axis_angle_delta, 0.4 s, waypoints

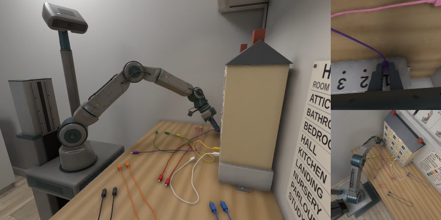R 671 379 923, 56 1 -83, -1 100 1, 11. Base. Camera 680 -520 1268, -32 91 -26, 95 32 -2

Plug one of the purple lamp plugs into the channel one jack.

position: -0.2 0.0 0.1; rotation: -0.28 0.96 -0.03 0.5; gripper: 2.6
base: 0.0 0.0 0.0
